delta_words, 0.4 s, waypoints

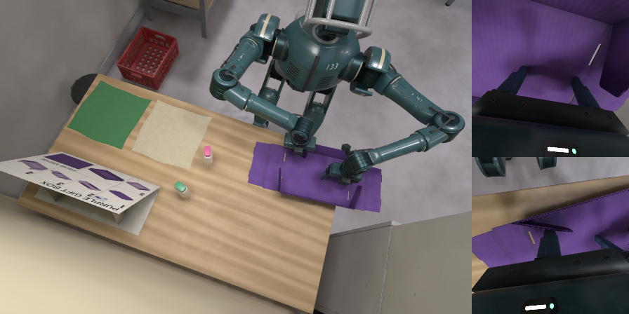R 303 1024 401, 17 98 -3, 96 -18 -22, 0. L 453 1048 298, 0 100 -1, 98 0 -22, 89. Base. Camera 1883, 5 94 35, 100 -5 0

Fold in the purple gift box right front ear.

R right 6 down 1 away 4 tipaway 0 L right 1 down 10 away 1 tipaway 0 open 1 B500500500
